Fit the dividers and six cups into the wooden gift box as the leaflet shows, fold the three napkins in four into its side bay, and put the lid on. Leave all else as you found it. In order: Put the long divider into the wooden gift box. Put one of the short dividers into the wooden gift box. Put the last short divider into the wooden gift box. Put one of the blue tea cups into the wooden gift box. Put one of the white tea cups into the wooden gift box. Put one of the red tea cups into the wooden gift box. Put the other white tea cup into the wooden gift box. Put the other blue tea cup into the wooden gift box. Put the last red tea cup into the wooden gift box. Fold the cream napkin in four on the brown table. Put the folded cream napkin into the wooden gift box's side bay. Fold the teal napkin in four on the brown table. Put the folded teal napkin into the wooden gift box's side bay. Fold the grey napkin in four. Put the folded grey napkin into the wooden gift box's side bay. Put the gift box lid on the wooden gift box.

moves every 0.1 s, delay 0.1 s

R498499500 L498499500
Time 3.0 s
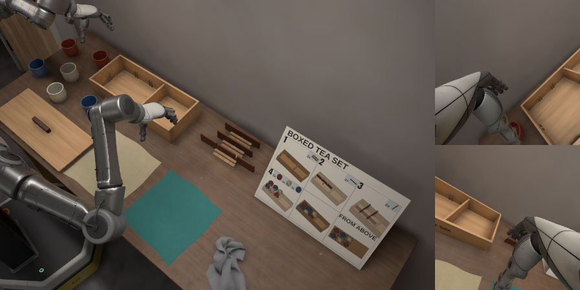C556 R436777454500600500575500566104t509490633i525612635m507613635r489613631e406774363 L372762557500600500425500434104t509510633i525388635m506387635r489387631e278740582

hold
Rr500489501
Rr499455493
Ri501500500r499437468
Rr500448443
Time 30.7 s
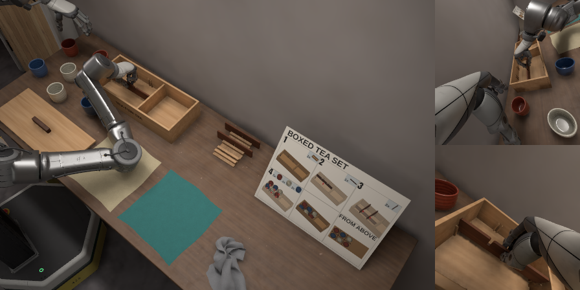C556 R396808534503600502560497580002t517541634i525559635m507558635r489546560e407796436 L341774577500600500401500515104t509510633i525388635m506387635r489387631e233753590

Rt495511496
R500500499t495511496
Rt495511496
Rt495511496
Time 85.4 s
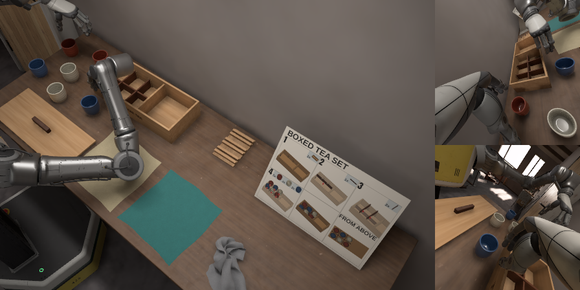C556 R372791511486599510417483553022t515531635i526570635m507570636r489543571e411795423 L340774577500600500401500515104t509510633i525388635m506387635r489387631e233753590

R483515490
R490520493
R494519495
R497514497
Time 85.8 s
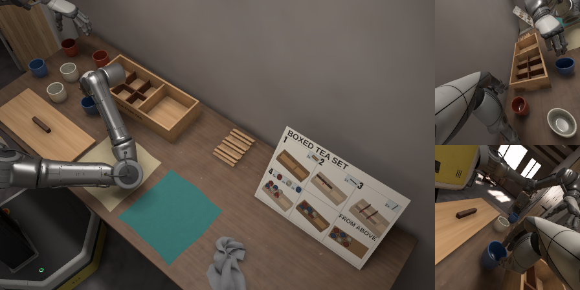C556 R365798507483598511418480553022t515531635i526570635m507570636r489543571e409802419 L340774577500600500401500515104t509510633i525388635m506387635r489387631e233753590

R498507498
hold
hold
R500499499
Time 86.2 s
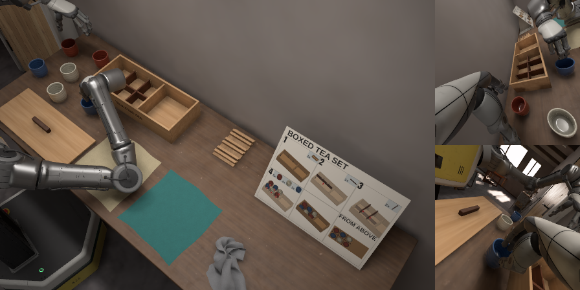C556 R365801507483598511418480553022t515531635i526570635m507570636r489543571e408803418 L340774577500600500401500515104t509510633i525388635m506387635r489387631e233753590

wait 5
R500501499
R500504499
R500508499
R499510499
R499511499
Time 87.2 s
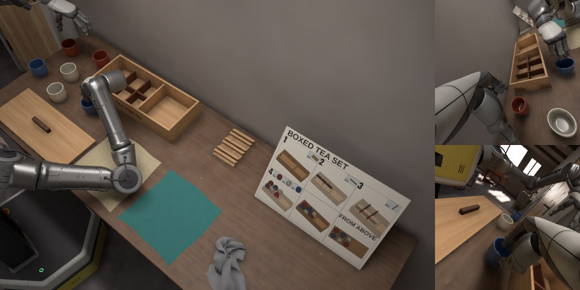C556 R365804507483598511418480553022t515531635i526570635m507570636r489543571e408805417 L340774577500600500401500515104t509510633i525388635m506387635r489387631e233753590

R499510499
R500508499
R500506499501500500500
hold
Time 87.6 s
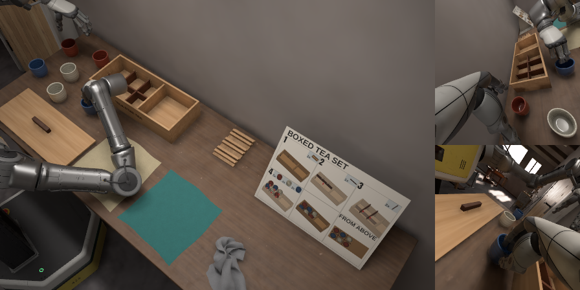C556 R365808507483598511418480553022t515531635i526570635m507570636r489543571e407807416 L340773577501600500401501515104t509510633i525388635m506387635r489387631e233753590

hold
hold
hold
Rt500503500i500499500m500497500
Rt501506500i500495500m500494500
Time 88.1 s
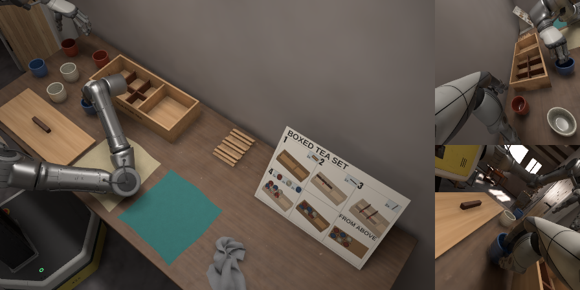C556 R365808507483598512418480553021t515532635i525570635m507569636r489543571e407807416 L340774578501600500401501515104t509510633i525388635m506387635r489387631e234753590

Rm500494500
Rt501505500i500495500m500494500
Rt501505500i500495500m500494500
Rt501505500i500495500m500494500
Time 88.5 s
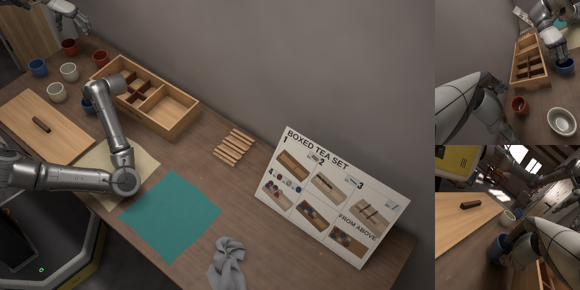C556 R365808507483598512418480553009t516538635i526564635m507562636r489543571e407807416 L340774578501600500401501515104t509510633i525388635m506387635r489387631e234753590

Rt500500499i500495500m500494500
Rt500499499i500495500m500499499
R500502497i500495500
Rt501507498i499499499m499496498
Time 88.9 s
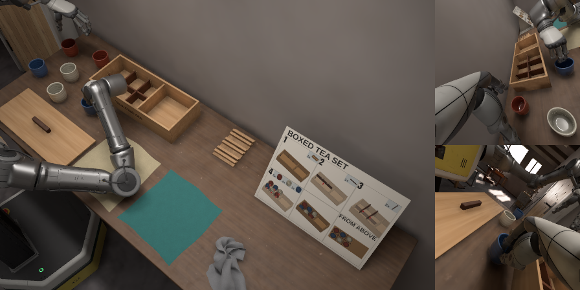C556 R365808507483598512418480553005t516537634i526558636m507558636r489543571e407807416 L340774578501600500401501515104t509510633i525388635m506387635r489387631e234753590

Rt502516496i499496498m499492497r500500497
Rt502518494i499496497m499491496
Rt501516495i499494497m499491496r500500497
Rt501515495r500500497
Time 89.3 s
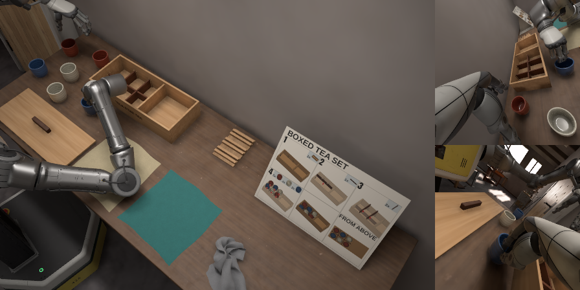C556 R365808507483598512418480553001t517541634i526558635m507557636r489543568e407808416 L340774578501600500401501515104t509510633i525388635m506387635r489387631e234753590

Rt501515495r500500497
Rt501515495r500500497
Rt501516495r500501497
Rt501516494m499490495r500501497
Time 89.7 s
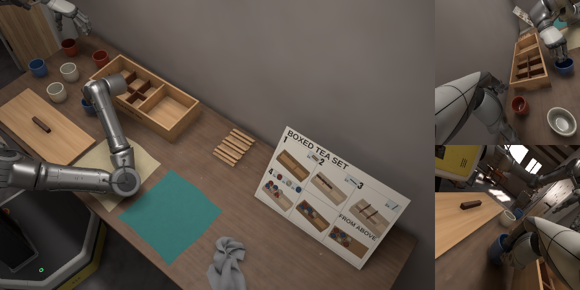C556 R365808507483598512418480553001t517541634i526558635m507557636r489544564e407808416 L340774578501600500401501515104t509510633i525388635m506387635r489387631e234753590

R500500497t501517494i498493498r500501497
R500499497t501517494
R501496497t501517494i498492497m500489494r500501498
R501494498t501518493
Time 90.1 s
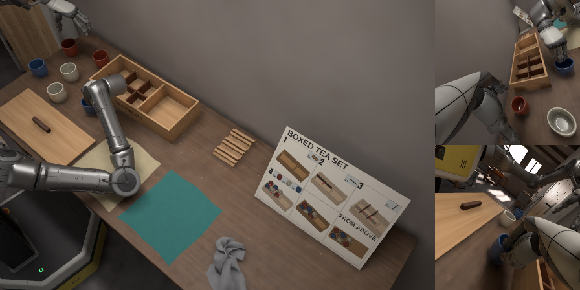C556 R365808507483598511418479553001t517541634i525559635m506557636r489545562e407807416 L340774577501600500401501515104t509510633i525388635m506387635r489387631e234753590

R500492499t501518493r500502499
R499491500t501518493m498489494
R498491500t501518493
R499492499t501520492i498491496m498488493
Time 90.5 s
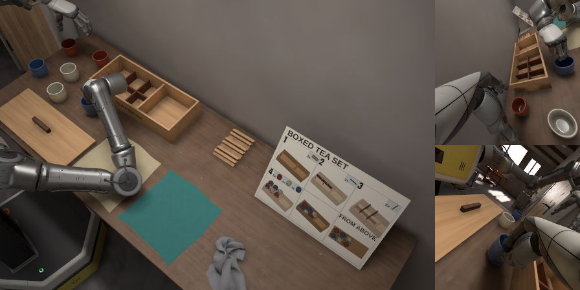C556 R365805507483598511418479553000t517541634i525558635m507557636r489547560e408805417 L341773577500600500401500515104t509510633i525388635m506387635r489387631e233753590

R500494499t501520492
R500496499t501520492
Rt501519493
Rt500519493
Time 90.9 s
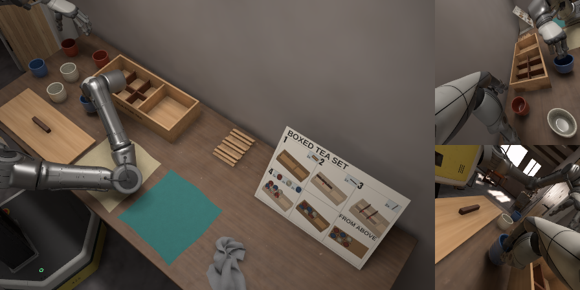C556 R365802507483598511418479553000t517541634i524558635m507557635r489547560e408804418 L341773577500600500401500515104t509510633i525388635m506387635r489387631e233753590

Rt500519493
Rt500519493
Rt500519493
R500499499t500519493
R500497499t500519493 L500498499
R500492499t500519493i499491497e501492500 L500492499e503493500
R499484499t499519493e501484500 L499484499e502485500
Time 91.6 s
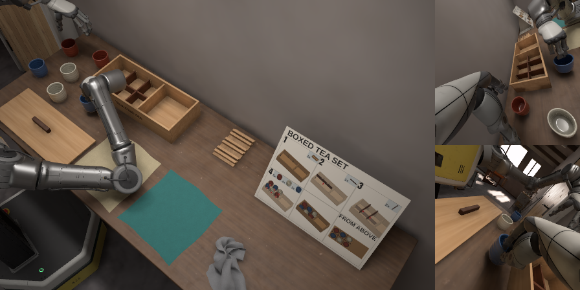C556 R365802507483598511418479553000t517541634i524558635m507557635r489547560e409803418 L341773577500600500401500515104t509510633i525388635m506387635r489387631e234752590

R499477498t499519492m499488493e500479501 L499477498e503480500
R499474498t499519492e500477502 L499474498e504479500
R500475499t499519492e500477502 L500475499e504479500
R500477499t499519493e500478502 L500477499e503480500
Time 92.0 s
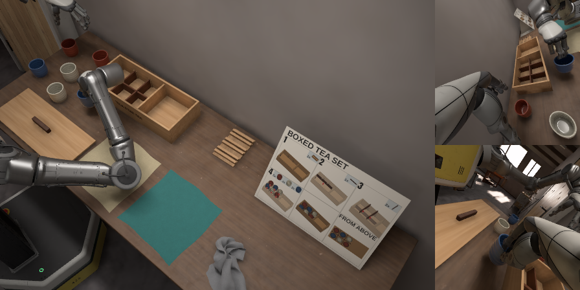C556 R365792507483598511418479553000t517541634i525558635m507557635r489547560e409793418 L340763577501600500401501515104t509510633i525388635m506387635r489387631e234742590

R500480499t499519493e500481501 L499480499e503481500
R500481499t499519493e499482501 L499481499e502483500
R499480499t499520493e499481501 L499481499e503482501
R499480499t499520493e499480501 L500480498e503481501
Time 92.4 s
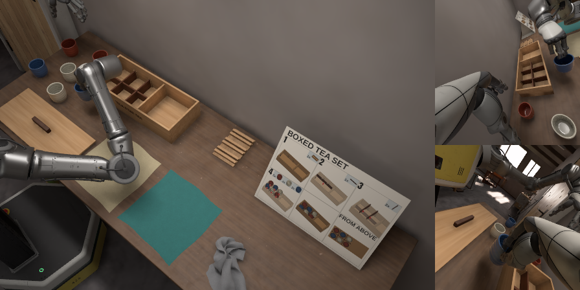C556 R365782507483598511418479553000t517541634i525558635m507556635r489547560e409784418 L341753577500600500401500515104t509510633i525388635m506387635r489387631e234733590

R499483499t499520493e499482500 L499483498e502482501
R500489499t499519492e498488500 L499489499e501488501
Rt499519492i499492496
Rt498519492 L500500499
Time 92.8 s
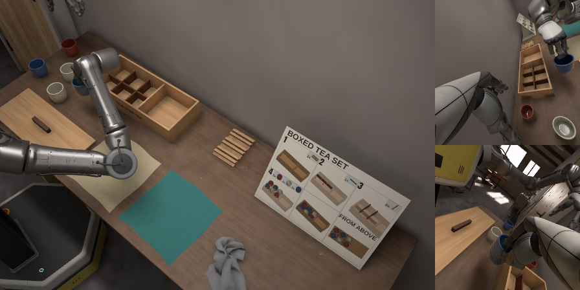C556 R365777507483598511418479553000t517541634i525558635m507557635r489547560e408779418 L340748577500600500401500515104t509510633i525388635m506387635r489387631e233728590

Rt498519493
Rt498519493i498493497m498487493
Rt498519493
R500499500t498520493
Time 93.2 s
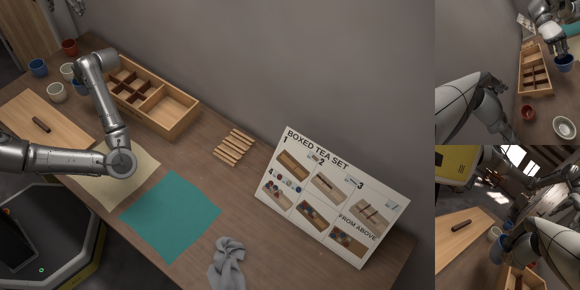C556 R365777507483598511418479553000t517541634i525558635m505556635r489547560e408779418 L341749577500600500401500515104t509510633i525388635m506387635r489387631e233728590

R502499504t498520493i499492497
R504499509t498520492
R507499514t498520492
R508499517t498520492
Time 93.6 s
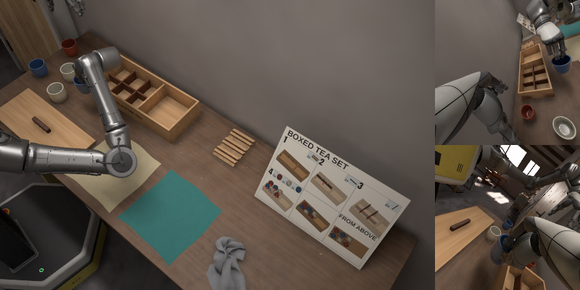C556 R366778510483598511418479553001t517540634i525558635m504556635r489547560e408778421 L341749577500600500401500515104t509510633i525388635m506387635r489387631e233728590

R509499518t497520493
R509499519t497520493
R510499520t497520493
R510500520t497520492
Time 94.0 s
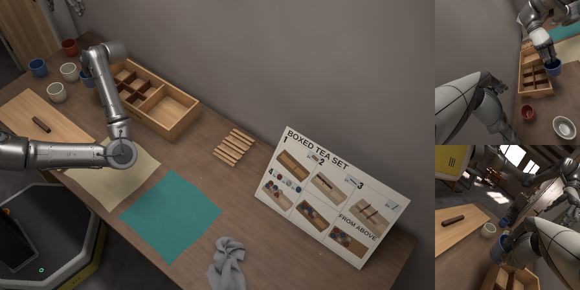C556 R371778519482598511418479553001t517540634i525558635m504556635r489547560e408776428 L341749577500600500401500515104t509510633i525388635m506387635r489387631e233728590

R510500520t497520492
R510500519t497520492
R509500519t496520492
R508502517t496520492
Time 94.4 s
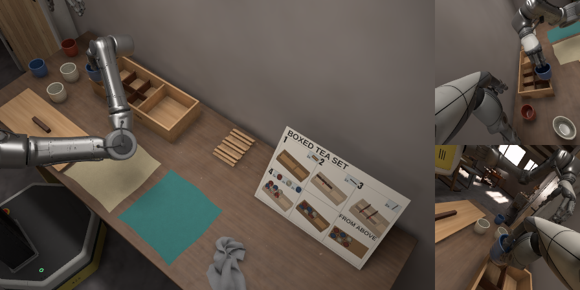C556 R375778528482598511418479553001t517540634i525558635m504556635r489547560e406774436 L340749577500600500401500515104t509510633i525388635m506387635r489387631e233728590

R506506513t496520492
R505512508t496520492
R503516504t496520493
R501518501t495520492
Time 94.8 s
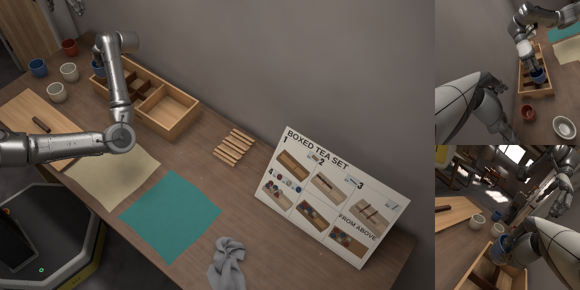C556 R378783534482598511418479553001t517540634i525558635m504556635r489547560e405775438 L340749577500600500401500515104t509510633i525388635m506387635r489387631e233728590

R500519499t495520492
R500516499t495520492
R499512498t495520492
R499507498t495520492
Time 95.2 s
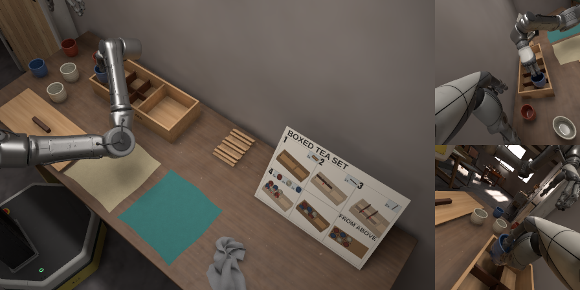C556 R378791534483598511418479553001t517540634i525558635m504556635r489547560e403779437 L340749577500600500401500515104t509510633i525388635m506387635r489387631e233728590

Rt494520492m501487492
R500499499t494520492
Rt494520492
Rt494520493
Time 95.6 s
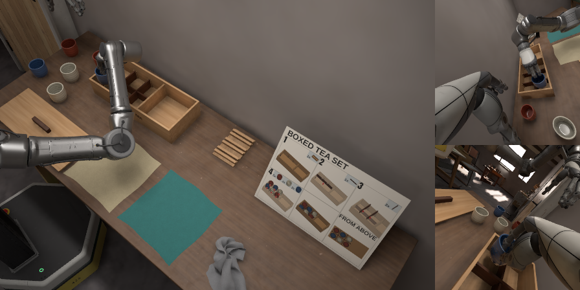C556 R378792534483598511418479553001t517540634i525558635m504555635r489547560e403780437 L340749577500600500401500515104t509510633i525388635m506387635r489387631e233728590

Rt494520492
Rt494520492
Rt494521492
Rt494521492m502488493
Rt494520492
R500500499t494521492m500489494
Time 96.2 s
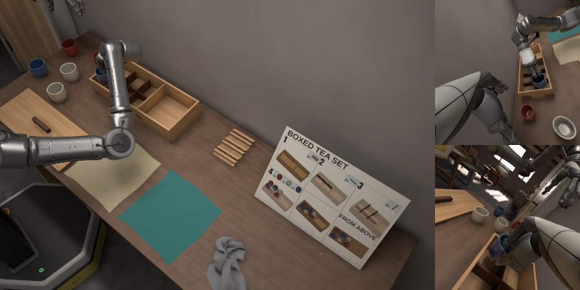C556 R378792534483598511418479553000t517540634i525557635m509555634r489547560e403780437 L340749577500600500401500515104t509510633i525388635m506387635r489387631e233728590

R500502499t494520492m497492496
R500504498t494520492
R500506498t493520492m499489494
R500508499t493520493
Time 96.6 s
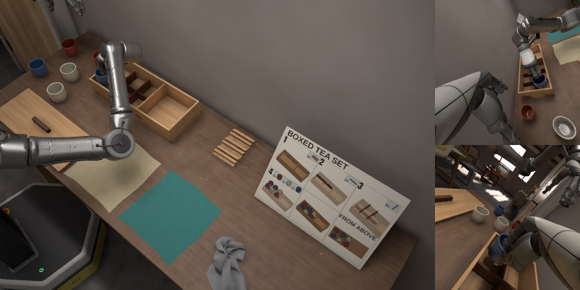C556 R378794534483598511418479553000t517540634i525557635m508556635r489547560e403781437 L340749577500600500401500515104t509510633i525388635m506387635r489387631e233728590

R500510499t493520493m498489494
R500511499t493520493m497490495
R500511498t493520492
R499510498t493520492m499488493
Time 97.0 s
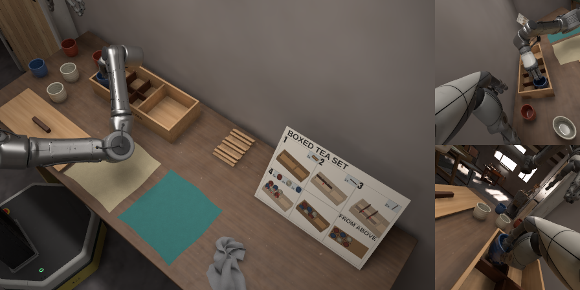C556 R379800534483598511418479553000t517540634i525557635m507556636r489547560e402783436 L340749577500600500401500515104t509510633i525388635m506387635r489387631e233728590

R499510499t493520492
R500510499t493519492
R500510499t493519492m496491495
R499508499t493519493
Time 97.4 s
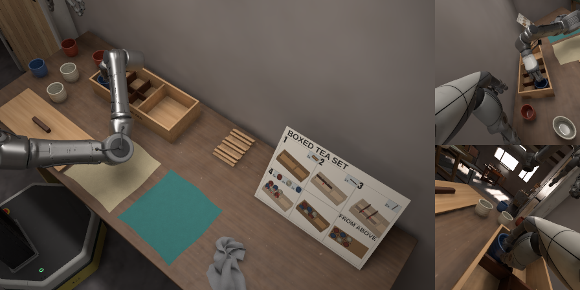C556 R379804534483598511418479553000t517540634i526557635m509556635r489547560e401786435 L340749577500600500401500515104t509510633i525388635m506387635r489387631e233728590

R499505498t494519493m497490495
R500503498t494519493i498494498m499488493
Rt494520493
Rt494519493m498489494
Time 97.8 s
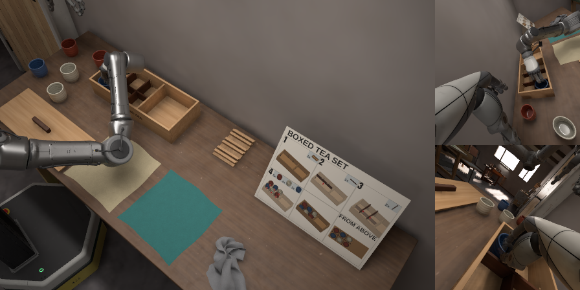C556 R378806534483598511418479553000t517540634i525557635m509556635r489547560e400787435 L340749577500600500401500515104t509510633i525388635m506387635r489387631e233728590

Rt494519492i499493497m496491495
Rt494519492
Rt496511496i499496498m499494497
Rt500501500i499500500m502498499
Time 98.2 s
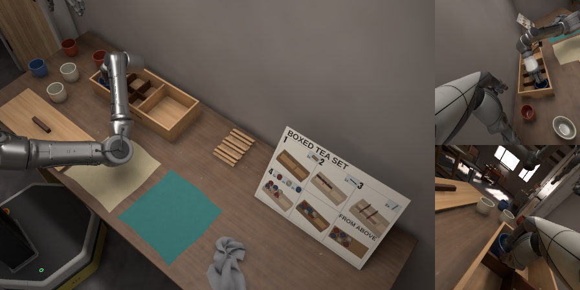C556 R378806534483598511418479553000t517540634i525557635m507556635r489547560e400787435 L340749577500600500401500515104t509510633i525388635m506387635r489387631e233728590

Rt500500501i500501500m502500500
Rt500499500i500501500m501501500
Ri500501500
Rt500499499i500502500m501501499
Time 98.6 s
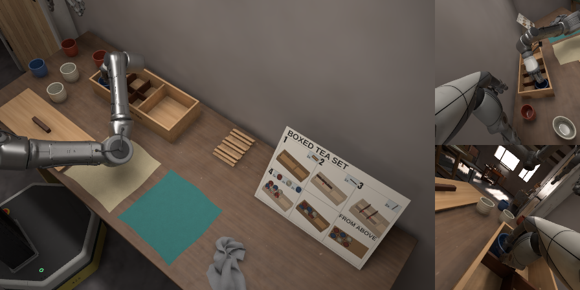C556 R378806534483598511418479553004t516538634i525559635m509558635r489547560e400787435 L340749577500600500401500515104t509510633i525388635m506387635r489387631e233728590

Rt499496499i500505500m501504499
Rt499492500i500509501m500512500r500498505
Rm498511500
Rt499497501i501505501m498507501r500499506
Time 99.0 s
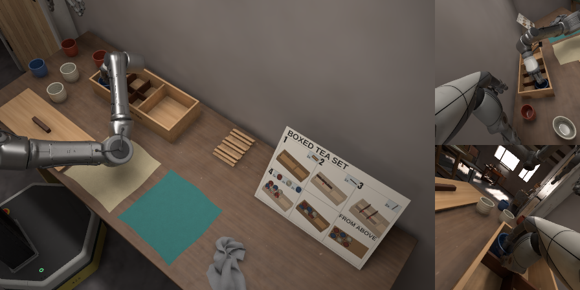C556 R378806534483598511418479553021t515531634i525567636m509569635r489545565e400787435 L340749577500600500401500515104t509510633i525388635m506387635r489387631e233728590

Rt500500501i501502500m498501501r500499506
Rt500501500r500499505
hold
Rr500500502
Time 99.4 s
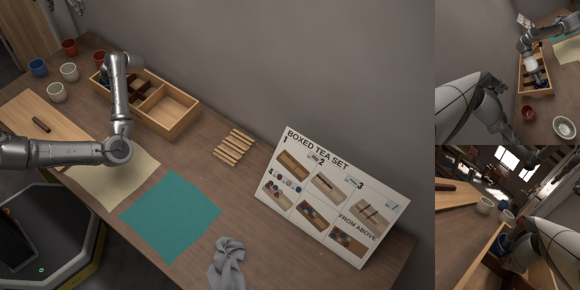C556 R378806534483598511418479553021t515532634i526569636m507569636r489544571e400787435 L340749577500600500401500515104t509510633i525388635m506387635r489387631e233728590

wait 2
R500494499
R500488499
R499481499
R499476498
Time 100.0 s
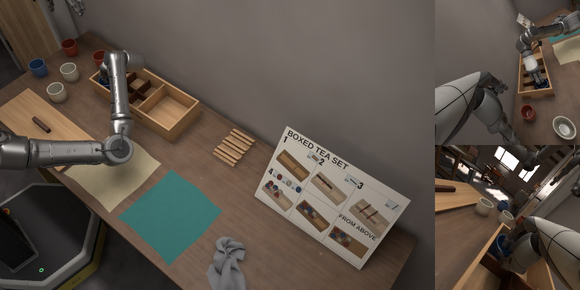C556 R379803534483598511418479553021t515532634i526569636m507569636r489544572e401785435 L340749577500600500401500515104t509510633i525388635m506387635r489387631e233728590

R498473498
R495475498
R488481497
R482487496
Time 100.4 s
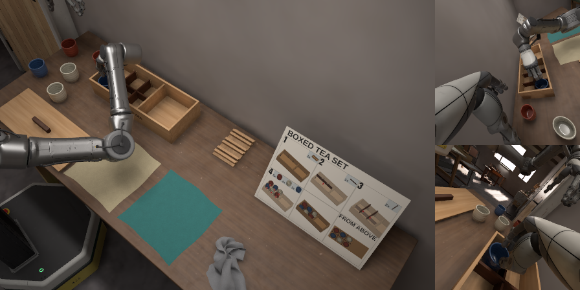C556 R376792534483598512418479553021t515532634i526569636m507569636r489544572e403780437 L340749577500600500401500515104t509510633i525388635m506387635r489387631e233728590

R476494495
R472499494
R470501493
R469500493
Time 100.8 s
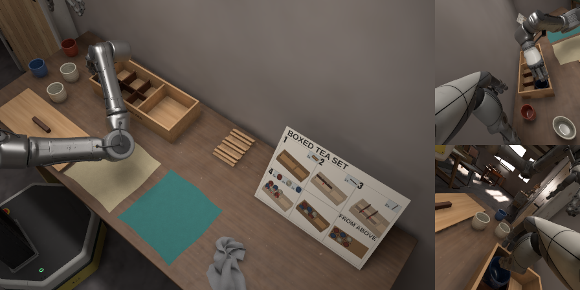C556 R366791532483598511418480553021t515532634i526569636m507569636r489544572e402783436 L340749577500600500401500515104t509510633i525388635m506387635r489387631e233728590

R469500493
R470501494
R470501494
R470501493
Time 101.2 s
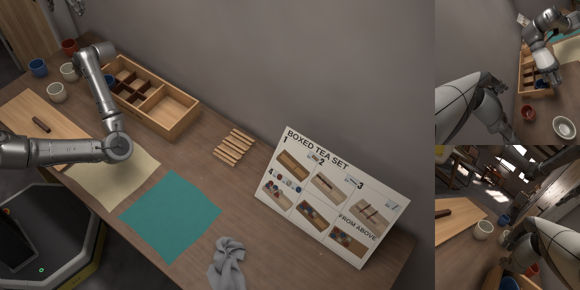C556 R353791530483598511418480553021t515532634i526569636m507569636r489544572e400786437 L340749577500600500401500515104t509510633i525388635m506387635r489387631e233728590

R470500493
R469501493
R470501494
R471501494
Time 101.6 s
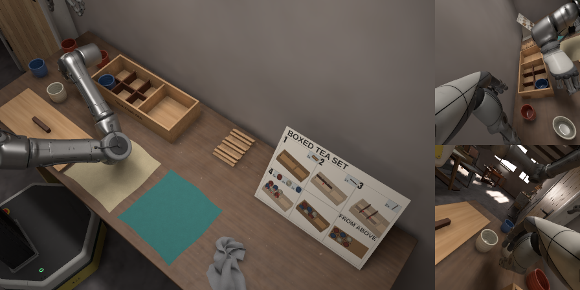C556 R339792527483598511418480553021t515532634i526569636m507569636r489544572e397789440 L340749577500600500401500515104t509510633i525388635m506387635r489387631e233728590

R473504494
R477510494
R484516495
R490519496
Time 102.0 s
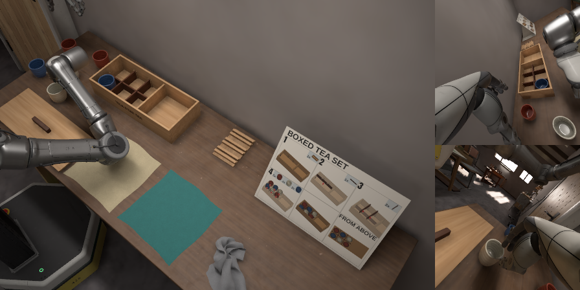C556 R328795526483598511418479553021t515532634i526569636m507569636r489544572e394793441 L340749577500600500401500515104t509510633i525388635m506387635r489387631e233728590

R494517497
R496512497
R498507498
hold
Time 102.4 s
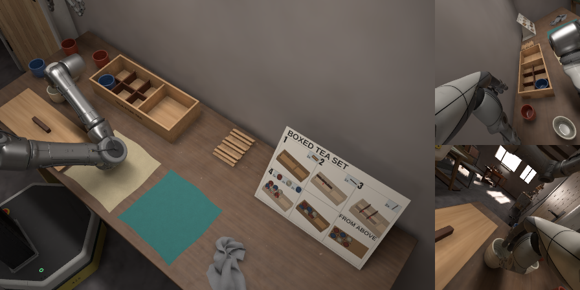C556 R326802525482598511418479553021t515532634i526569636m507569636r489544572e392797439 L340749577500600500401500515104t509510633i525388635m506387635r489387631e233728590

R500499499
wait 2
R500501499
R500503499
R500506498
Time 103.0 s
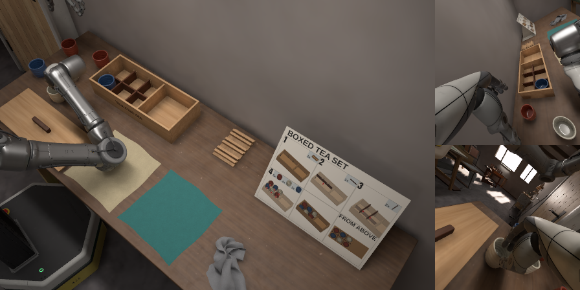C556 R326803525483598511418479553021t515532634i526569636m507569636r489544572e392798438 L340749577500600500401500515104t509510633i525388635m506387635r489387631e233728590

R500508498
R500509499
R500509499e496508498
R499507498
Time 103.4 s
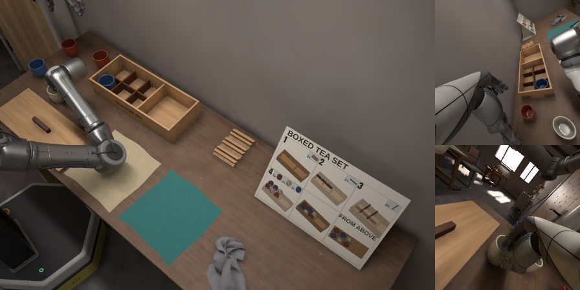C556 R326807525483598511418479553021t515532634i526569636m507569636r489544572e390800437 L340749577500600500401500515104t509510633i525388635m506387635r489387631e233728590

R499504498
R500501499 L500498498
R500500499
hold
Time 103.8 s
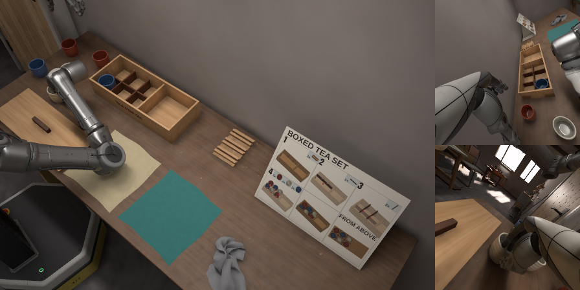C556 R326809525483598511418479553021t515532634i526569636m507569636r489544572e390801437 L340749577500600500401500515104t509510633i525388635m506387635r489387631e233728590

hold
Rt501503500i500496500m499496500
Rt501505500i500494500m499494500
Ri500494500m500494500
Rt501504500i500494499m500494499
Rt501504500i500494499m500494499
